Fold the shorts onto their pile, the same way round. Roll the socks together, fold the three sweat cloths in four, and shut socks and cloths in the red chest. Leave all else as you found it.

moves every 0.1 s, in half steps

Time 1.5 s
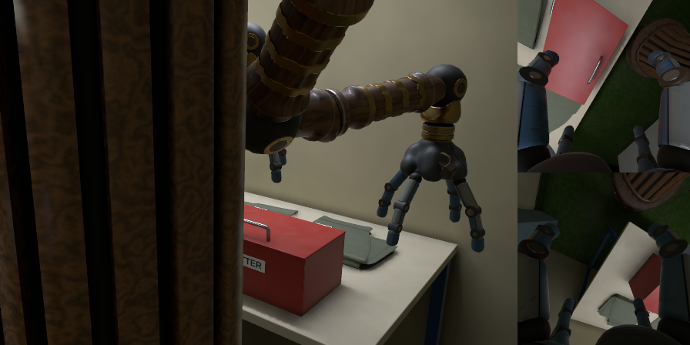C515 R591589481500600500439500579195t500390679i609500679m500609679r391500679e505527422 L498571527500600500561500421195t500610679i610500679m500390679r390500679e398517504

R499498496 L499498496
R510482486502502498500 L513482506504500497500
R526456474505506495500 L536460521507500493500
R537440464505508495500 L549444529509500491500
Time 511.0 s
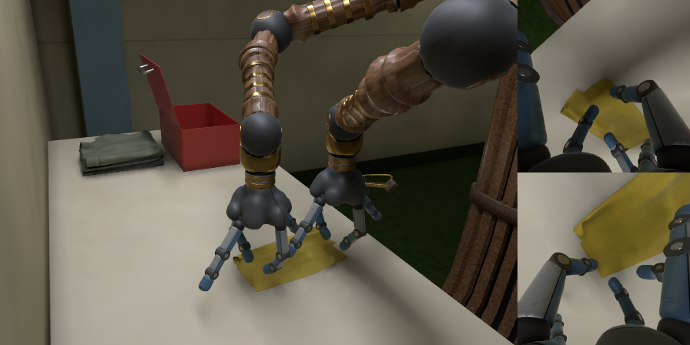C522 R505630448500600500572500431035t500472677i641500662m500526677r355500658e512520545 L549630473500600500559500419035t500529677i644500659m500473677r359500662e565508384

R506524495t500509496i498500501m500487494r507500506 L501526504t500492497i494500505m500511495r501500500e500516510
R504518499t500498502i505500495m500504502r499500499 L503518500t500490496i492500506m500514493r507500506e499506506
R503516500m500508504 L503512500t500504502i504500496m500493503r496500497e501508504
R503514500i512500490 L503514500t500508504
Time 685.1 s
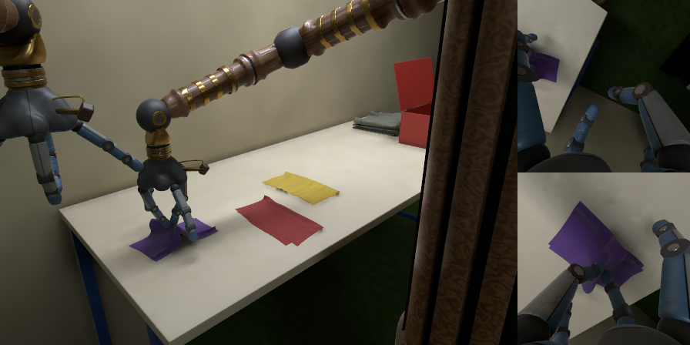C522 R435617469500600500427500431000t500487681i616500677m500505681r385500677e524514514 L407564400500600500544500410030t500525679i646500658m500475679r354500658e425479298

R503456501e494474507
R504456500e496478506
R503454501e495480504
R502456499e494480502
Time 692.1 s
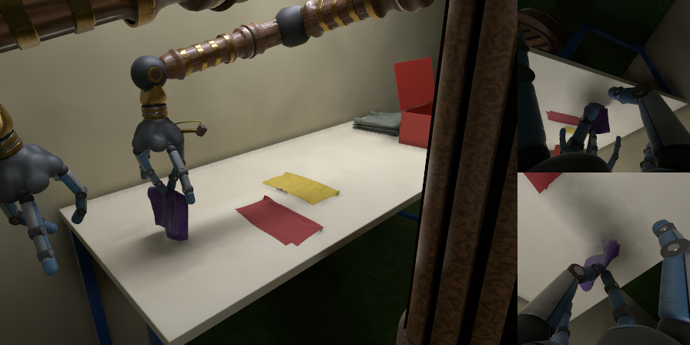C522 R437593470500600500427500431000t500487681i616500677m500505681r385500677e526500522 L397589418518594529407526473030t500525679i646500658m500475679r354500658e427500304

B500479500
B500474501
B500469501
B500465500
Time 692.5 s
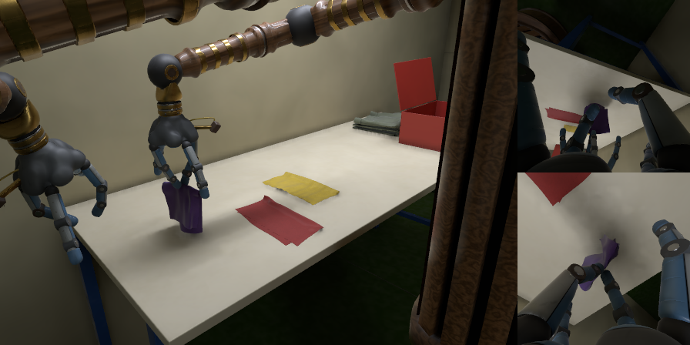C522 R445593478500600500427500431000t500487681i616500677m500505681r385500677e534500530 L406589425518594529407526473030t500525679i646500658m500475679r354500658e435500311

B500461500
B500457500
B501452500
B501448500
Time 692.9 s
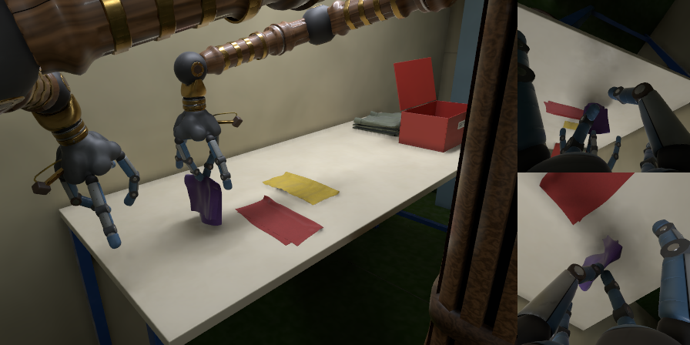C522 R459593491500600500427500431000t500487681i616500677m500505681r385500677e548500543 L419589438518594529407526473030t500525679i646500658m500475679r354500658e449500325

B500445501
B500442500
B500439500
B500437501
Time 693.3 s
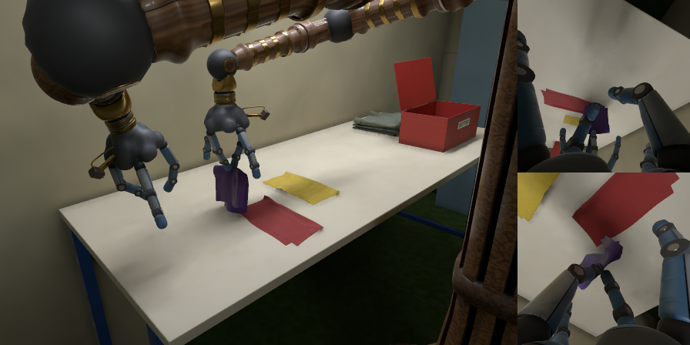C522 R478593509500600500427500431000t500487681i616500677m500505681r385500677e567500560 L438589456518594529407526473030t500525679i646500658m500475679r354500658e468500342

B500434501
B500432500
B500430500
B501429500
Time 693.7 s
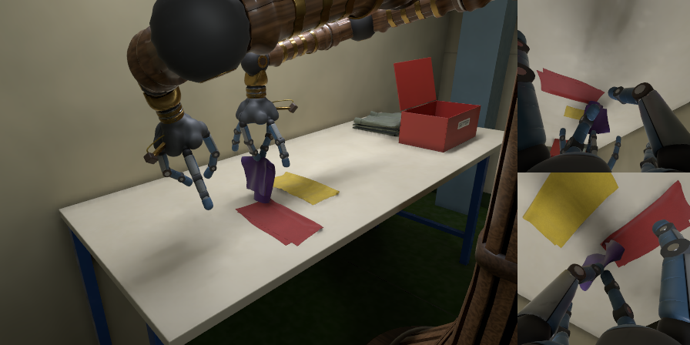C522 R499593529500600500428500431000t500487681i616500677m500505681r385500677e588500580 L460589476518594529407526473030t500525679i646500658m500475679r354500658e490500362

B501427500
B500427501
B500427501
B500426500
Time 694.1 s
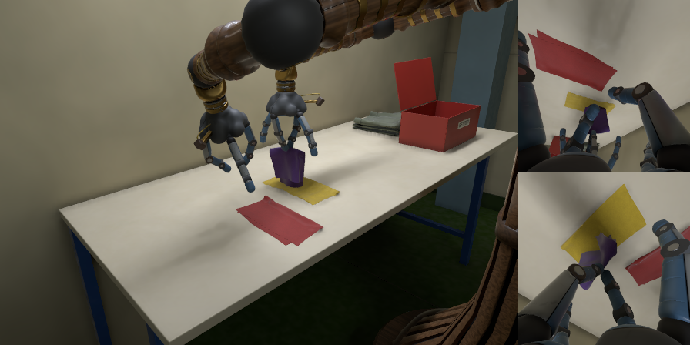C522 R523593551500600500428500431000t500487681i616500677m500505681r385500677e611500603 L483589498518594529407526472030t500525679i646500658m500475679r354500658e513500384

B500426500
B500428501
B501429501
B501430500
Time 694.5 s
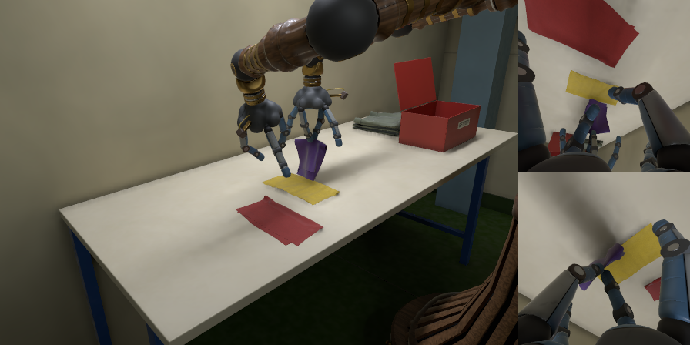C522 R546593573500600500428500431000t500487681i616500677m500505681r385500677e634500625 L507589520517594529407526472030t500525679i646500658m500475679r354500658e537500406

B500431500
B500433500
B500436501
B500438501
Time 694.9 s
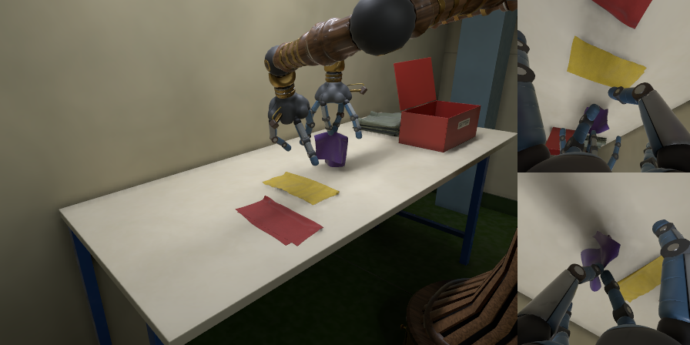C522 R568593593500600500428500431000t500487681i616500677m500505681r385500677e656500645 L528589540517594529407526472030t500525679i646500658m500475679r354500658e559500426

B500441500
B501444500
B501448500
B500452501
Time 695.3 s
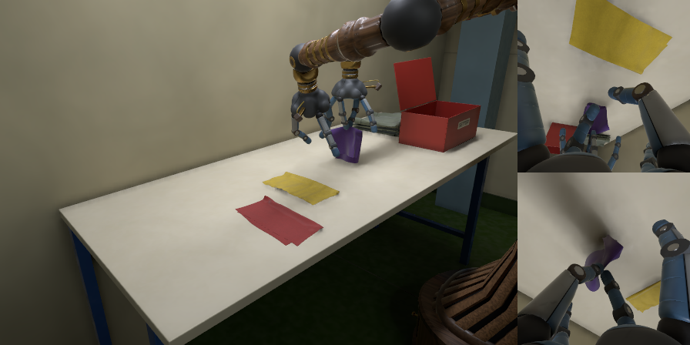C522 R586593611500600500428500431000t500487681i616500677m500505681r385500677e674501662 L546589557517594529408526472030t500525679i646500658m500475679r354500658e577500444

B500456500
B500459500
B500464500
B500468501
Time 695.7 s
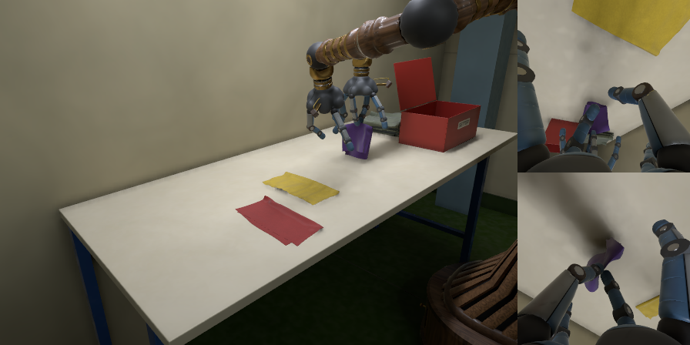C522 R599593623500600500428500431000t500487681i616500677m500505681r385500677e687500675 L560589570517594529408526472030t500525679i646500658m500475679r354500658e590500456

B500473500
B500478500
B500483500
B500487500
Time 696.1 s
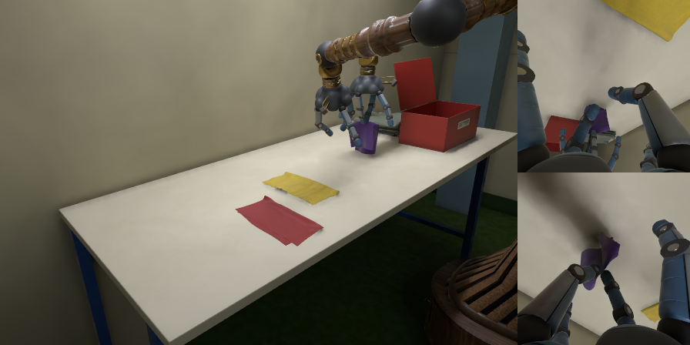C522 R606593630500600500428500431000t500487681i616500677m500505681r385500677e694501682 L567589577517594529408526472030t500525679i646500658m500475679r354500658e597500463

B500492500
hold
hold
hold
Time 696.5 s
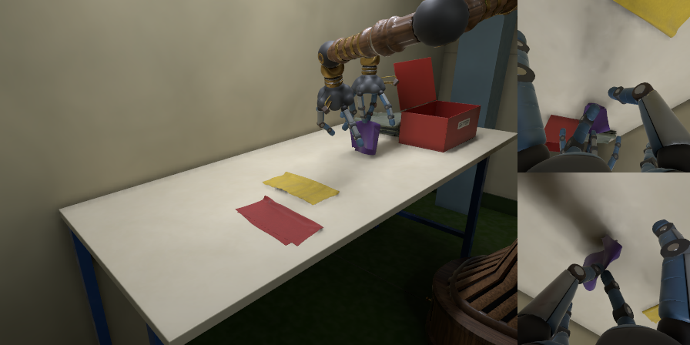C522 R608593631500600500428500431000t500487681i616500677m500505681r385500677e696501683 L568589578517594529408526472030t500525679i646500658m500475679r354500658e599500465

hold
hold
hold
hold
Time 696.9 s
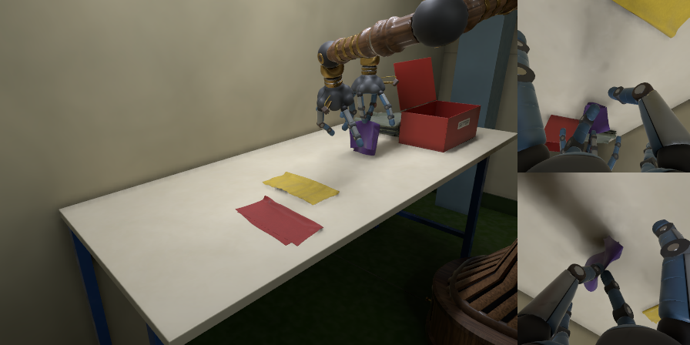C522 R608593631500600500428500431000t500487681i616500677m500505681r385500677e696500683 L568589578517594529408526472030t500525679i646500658m500475679r354500658e599500465

hold
hold
hold
hold
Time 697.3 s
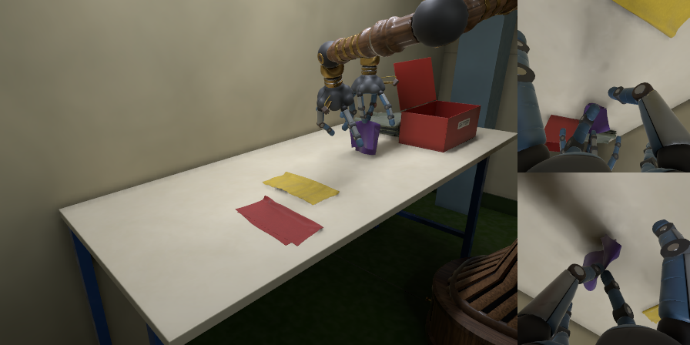C522 R607593631500600500428500431000t500487681i616500677m500505681r385500677e696500683 L568589578517594529408526472030t500525679i646500658m500475679r354500658e599500465

hold
hold
hold
hold
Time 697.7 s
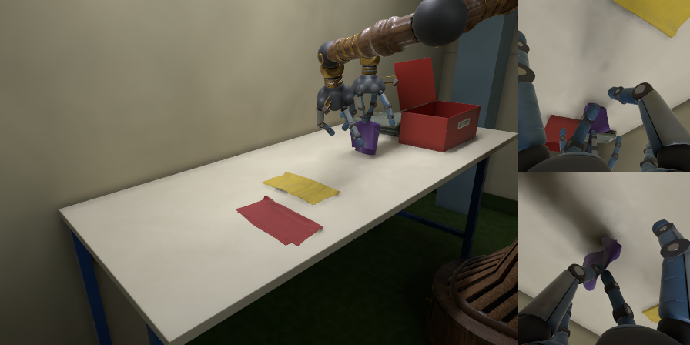C522 R608593631500600500428500431000t500487681i616500677m500505681r385500677e696500683 L568589578517594529408526472030t500525679i646500658m500475679r354500658e599500465

hold
hold
hold
hold
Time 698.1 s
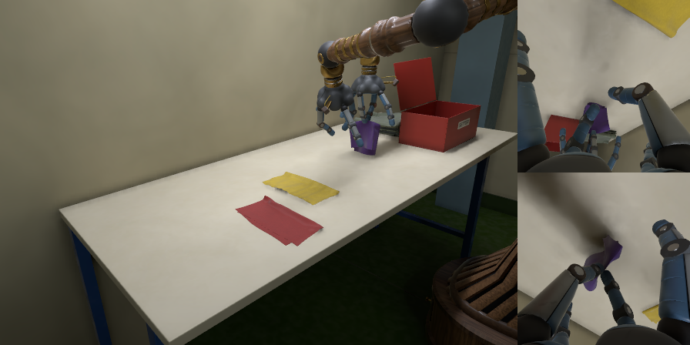C522 R607593631500600500428500431000t500487681i616500677m500505681r385500677e696500683 L568589578517594529408526472030t500525679i646500658m500475679r354500658e599500465

hold
hold
hold
hold
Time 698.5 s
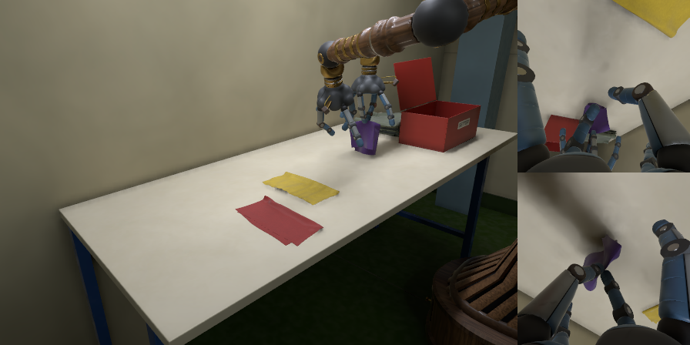C522 R607593631500600500428500431000t500487681i616500677m500505681r385500677e696500683 L568589578517594529408526472030t500525679i646500658m500475679r354500658e599500465

hold
hold
hold
hold
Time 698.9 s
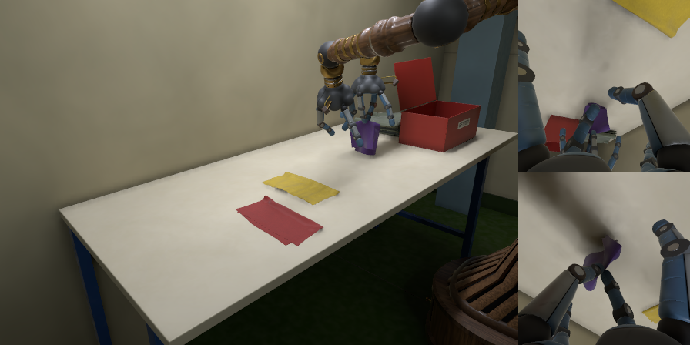C522 R607593631500600500428500431000t500487681i616500677m500505681r385500677e696500683 L568589578517594529408526472030t500525679i646500658m500475679r354500658e599500465

hold
hold
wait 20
Rt500509494i494500502m500485491r506500502
Rt500508495i493500503m500505502r510500504
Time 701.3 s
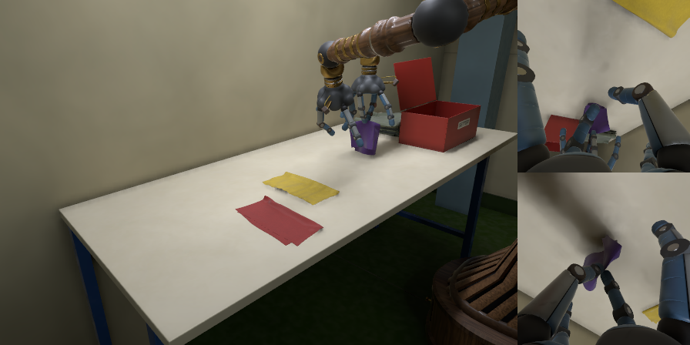C522 R607593631500600500428500431000t500486681i613500678m500505681r388500678e696500683 L568589578517594529408526472030t500525679i646500658m500475679r354500658e599500465

Ri487500505r513500505
Ri487500504r513500504
Ri487500504m500505501r513500504
Ri487500503m500505501r513500503
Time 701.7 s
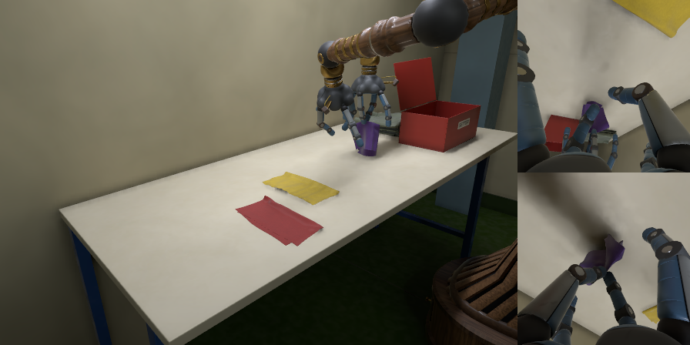C522 R607593631500600500428500431000t500494677i599500683m500512683r403500683e696500683 L568589578517594529408526472030t500525679i646500658m500475679r354500658e599500465

Ri487500503m500505501r513500503
Ri487500503r513500502
Ri488500502m500501500r512500502
Ri491500501m500499499r509500501
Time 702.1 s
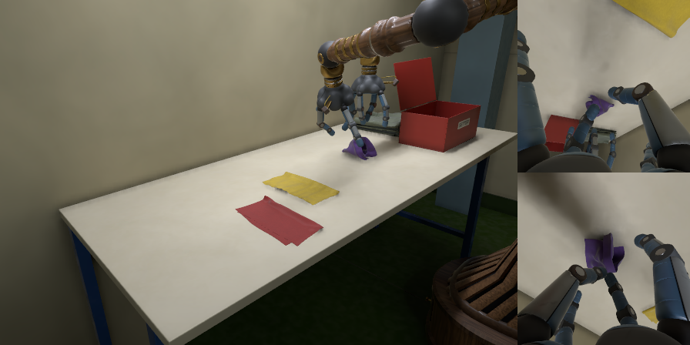C522 R607593631500600500428500431001t500495676i584500686m500516684r418500686e696500683 L568589578517594529408526472030t500525679i646500658m500475679r354500658e599500465

Ri494500500r507500500
Ri495500500m500498499
Rt500503497i495500500m500498498r504500499
Rr504500499
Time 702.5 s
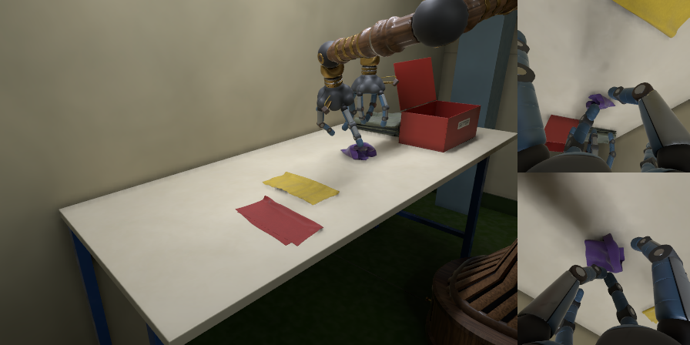C522 R607593631500600500428500431000t500496675i578500686m500513682r424500685e696500683 L568589578517594529408526472030t500525679i646500658m500475679r354500658e599500465

R504498500i496500499m500498498r504500499
Rt500502497i497500499m500496497r504500499
Rt500502498i497500499m500495497r504500499
Ri496500499m500495497r504500499
Ri496500499m500495496r504500499
Ri496500499r504500499
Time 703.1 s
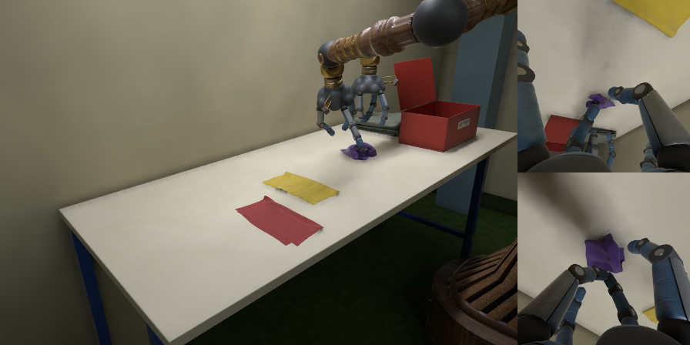C522 R608593631500600500428500431000t500497673i571500684m500512680r432500683e696500684 L568589578517594529408526472030t500525679i646500658m500475679r354500658e599500465

Ri496500499m500494496r504500499
R501502502500508500500t500490505i575500474m500503499r427500478
R494506502500520500500t500485506m500508500r422500476
R490510502500530500500t500481505m500514500
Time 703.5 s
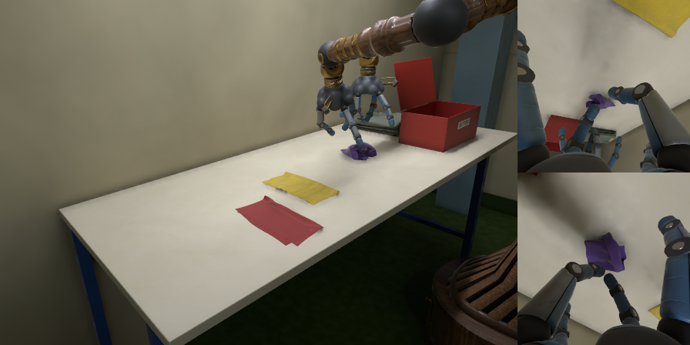C522 R606594632500600500421500438009t500487678i634500667m500516679r368500668e695501683 L568589578517594529408526472030t500525679i646500658m500475679r354500658e599500465

R488510503500534500500t500480503i522500486m500518501r477500486
R490510502501532502500t500480501i507500495m500519500r492500494
R490510502501532502500t500481501m500519500e490508485
R489510504501532502500t500481501m500516500e490506485
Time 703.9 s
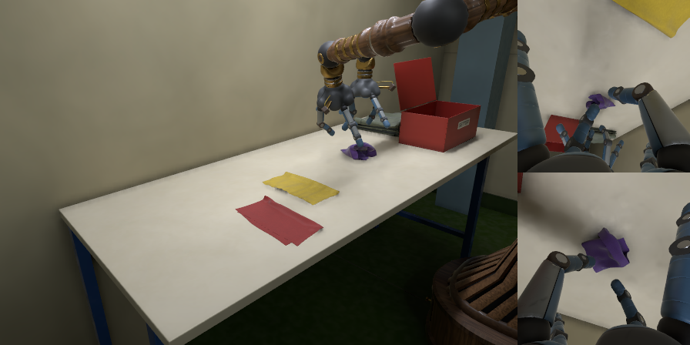C522 R603597632500600500408500461054t500463679i646500658m500537679r355500659e694504680 L568589578517594529408526472030t500525679i646500658m500475679r354500658e599500465

R489510504501532502500t500490499e490508485
R490510502500532500500t500495499i501500499
R490510502500532500500
R490510502501532502500
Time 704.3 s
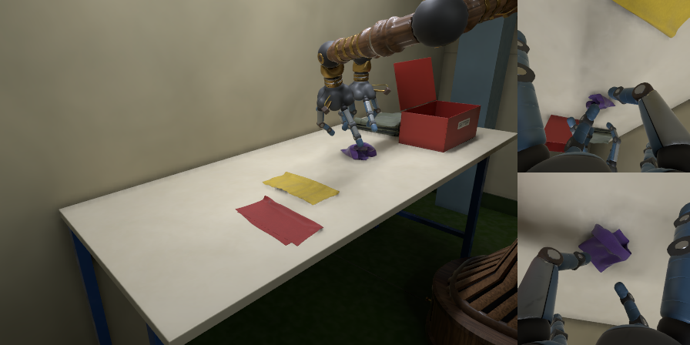C522 R600600633500600500401500485069t500455679i645500659m500545679r355500659e692506678 L568589578517594529408526472030t500525679i646500658m500475679r354500658e599500465

R491510504501532502500
R491510504500532500500
R489510504500532500500e490508480
R492508501501524502500e490502485
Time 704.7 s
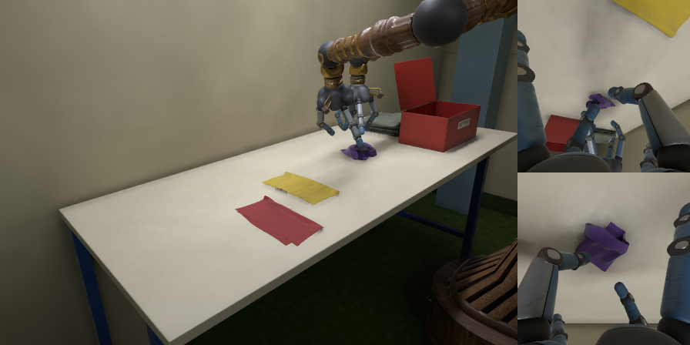C522 R597602634501600500400501509070t500455679i645500659m500545679r355500659e691508675 L568589578517594529408526472030t500525679i646500658m500475679r354500658e599500464

R498502501501510502500
hold
hold
hold
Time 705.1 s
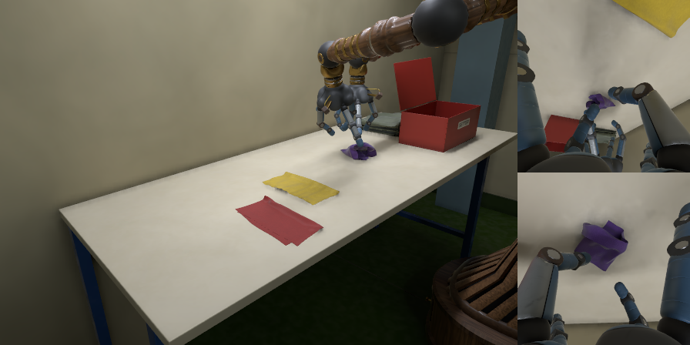C522 R597603634500600500401500512070t500455679i645500659m500545679r355500659e691508674 L568589578517594529408526472030t500525679i646500658m500475679r354500658e599500464

R511496489504510505500t500505500m500494500 L488498487
R515494479510520509500t500511500m500489500 L473498476
R518492475513524510500t500511500m500488500 L467498470
R519492477512524508500t500505500m500495500 L467498470
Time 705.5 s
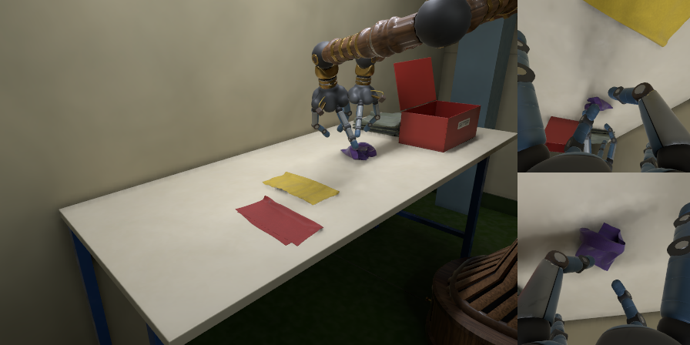C522 R600602630495600508404493526050t500466679i644500659m500535679r355500659e692508676 L562589573518594529408526472030t500525679i646500658m500475679r354500658e600500463

R517492478512524508500t500505498i500500499m500490497r501500500 L467498472e498494501
R517492478513524510500t500502500i502500498m500497500r499500499 L468498474
R517492478513522510500t500502499i502500498m500496498 L467496472
R519494477512522508500t500509496i501500499m500487494r499500499e484496483 L467498472
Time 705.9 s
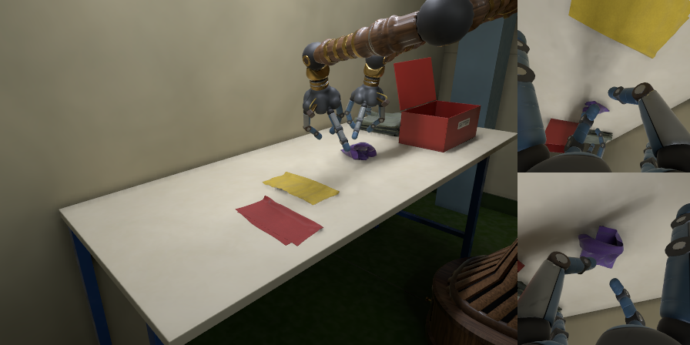C522 R603600626490598519411483542042t500468678i643500661m500530678r357500660e691508675 L554589567518594529408526472030t500525679i646500658m500475679r354500658e600500462

R517494478512524508500t500502501i503500497m500499501r497500497 L467498472
R517492478512524508500t500504499i502500498m500494498r499500498 L469498471
R517494478512522508500t500495503i505500496m500506504r496500496 L469498471e496498506
R517494478513522510500t500498501r497500497 L467498472e496498506
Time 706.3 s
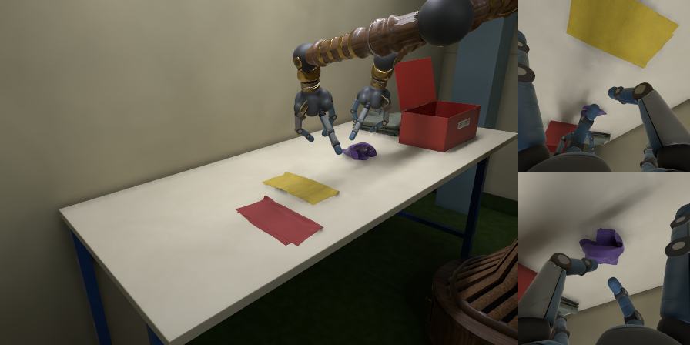C522 R606599621488595529421473555035t500471678i643500660m500526677r360500662e688507671 L546589561518594529408526472030t500525679i646500658m500475679r354500658e601499462

R520498479513522512500r497500497 L468496474e493500509
R520504479515518516500 L471498475e493500509
R519506477516516517500r494500495 L471496475
R522506478516518517500 L471496475
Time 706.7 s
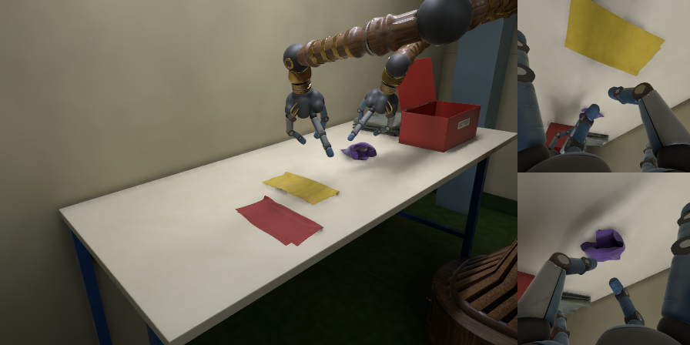C522 R609600617482589542434457562039t500470678i646500658m500529679r359500662e686509667 L539589555518594529408526472030t500525679i646500658m500475679r354500658e600499463

R522506478515518516500 L471498477
R520508479515518516500e483512462 L471498477
R520508479516518517500 L471498475
R520506479516518517500 L471498475
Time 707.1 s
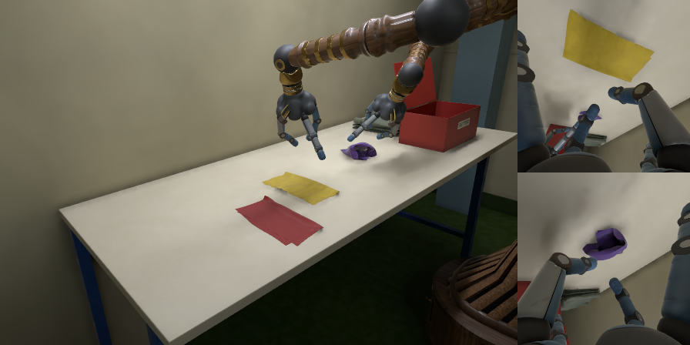C522 R613602613477581554450443565040t500470678i646500658m500529679r354500658e683512660 L532589549518594529408526472030t500525679i646500658m500475679r354500658e599500464

R520506479516516517500 L471498477e491498514
R518508480513516516500 L471496477e488496518
R513514488512512513500 L479496480e491500514
R506520498508508510500 L488498487
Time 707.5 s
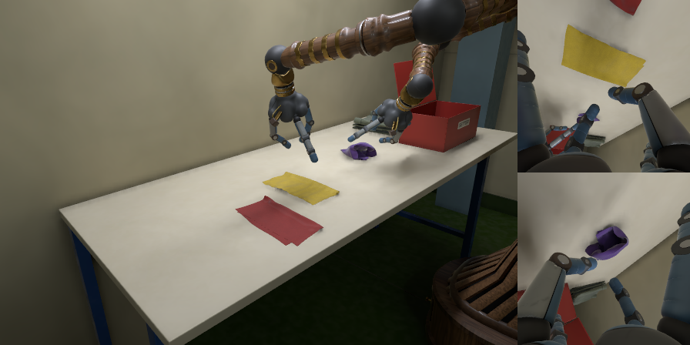C522 R615604610475573564464432564040t500470678i646500658m500529679r354500658e681517652 L526589545518594529408526472030t500525679i646500658m500475679r354500658e598499466

R503524503508506510500 L491498488
R503524503506504510500 L492496490
R503524501506504509500 L491496488
R503524501506504509500e496514474 L491498488
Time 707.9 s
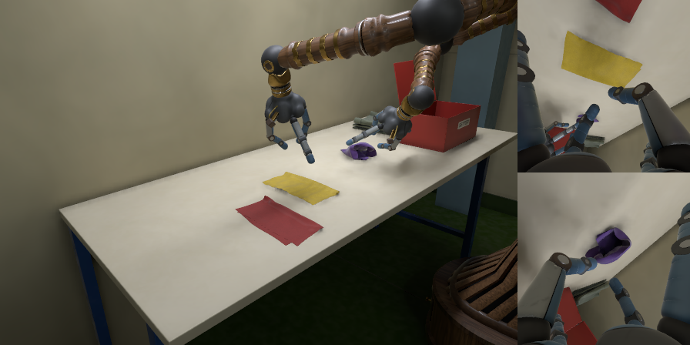C522 R615610611474568568471427562040t500470678i646500658m500529679r354500658e681521648 L523589542518594529408526472030t500525679i646500658m500475679r354500658e597499466

R503526501507504508500e495514472 L491498488
R503522501506504509500e498516475 L491498488
R503512501502504506500
hold
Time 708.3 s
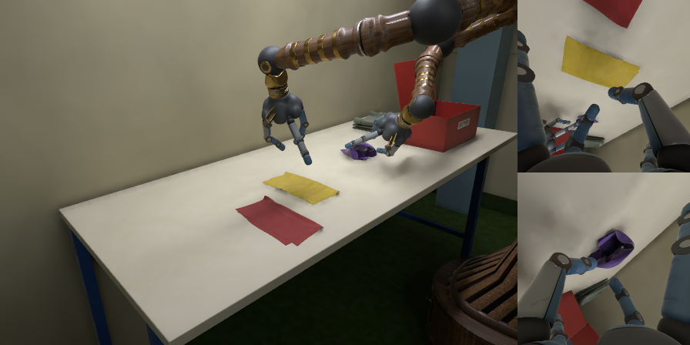C522 R615614611473564571477423560040t500470678i646500658m500529679r354500658e681524643 L521589541518594529408526472030t500525679i646500658m500475679r354500658e597499467

hold
hold
hold
hold
R502502510
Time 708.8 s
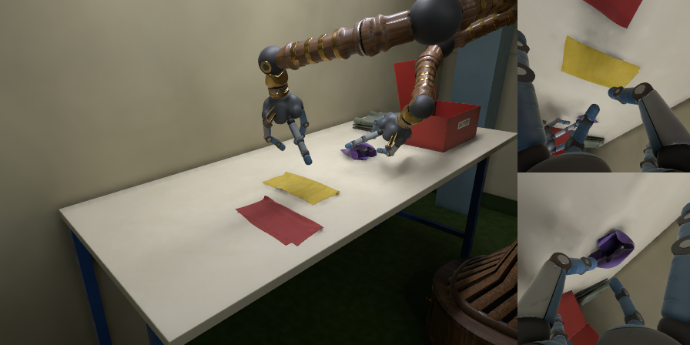C522 R615614611473565571477424560040t500470678i646500658m500529679r354500658e681524644 L521589541518594529408526472030t500525679i646500658m500475679r354500658e597499467

R501506519
R501508523
R499508524
R496510523
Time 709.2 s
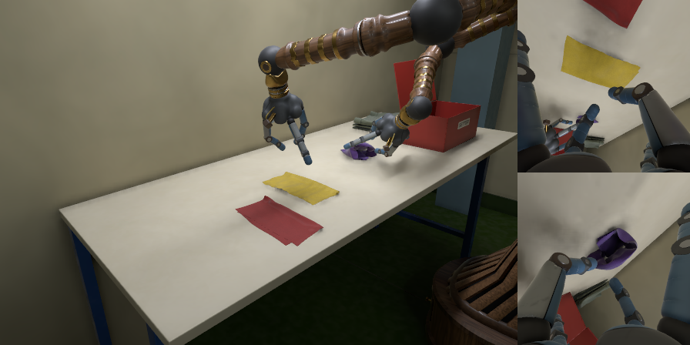C522 R614616616473565571477424560040t500470678i646500658m500529679r354500658e682525646 L521589541518594529408526472030t500525679i646500658m500475679r354500658e597499467

R497514519
R496516517
R495514519e496500495
R495514519
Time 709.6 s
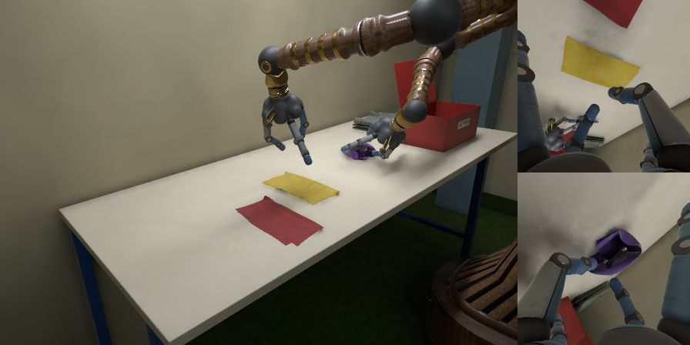C522 R613619620473564571477424560040t500470678i646500658m500529679r354500658e683525647 L521589541518594529408526472030t500525679i646500658m500475679r354500658e597499467

R496512517
R500508511
hold
hold
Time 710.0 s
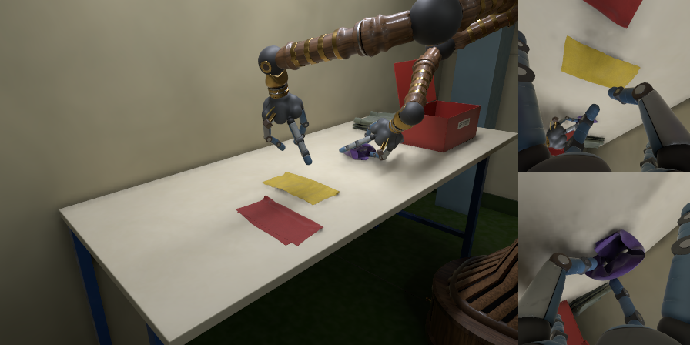C522 R612622623473565571477424560040t500470678i646500658m500529679r354500658e684526648 L521589541518594529408526472030t500525679i646500658m500475679r354500658e597499467

hold
Rt500504500m500495500
hold
Rt500504500
Rt500504500m500495500
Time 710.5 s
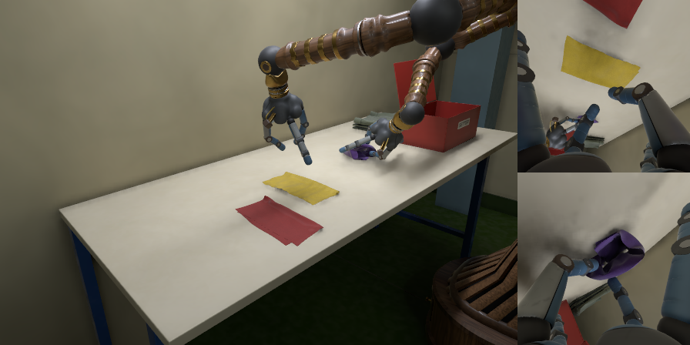C522 R612622623473565571477424560031t500474678i646500658m500525679r354500658e684526648 L521589541518594529408526472030t500525679i646500658m500475679r354500658e597499467

Rt500504500m500495500
Rt500504500m500495500
Rt500504501m500494500
Rt500504501m500494500
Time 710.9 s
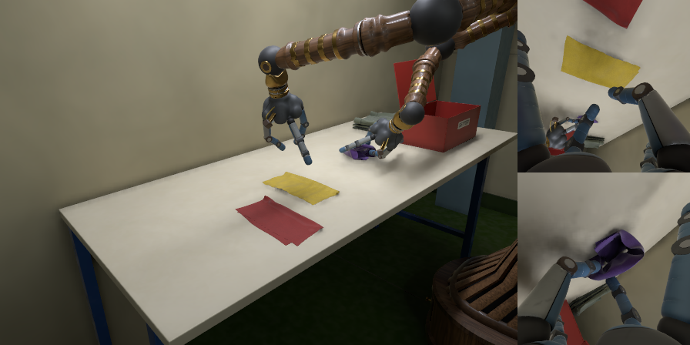C522 R612622623472565571477424560020t500479679i646500658m500519679r354500658e684526648 L521589541518594529408526472030t500525679i646500658m500475679r354500658e597499467

Rt500505500m500494500
Rt500506499m500494499
Rt500506499m500494499
Rt500505500m500494500
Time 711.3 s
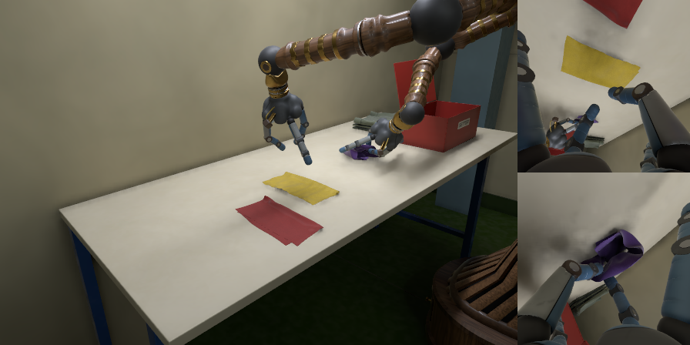C522 R612622623473565571477424560007t500486679i646500658m500512679r354500658e684526648 L521589541518594529408526472030t500525679i646500658m500475679r354500658e597499467

Rt500504500m500495500
Rt500505500m500495500
Rt500505500m500493501
Rt500505500m500493501
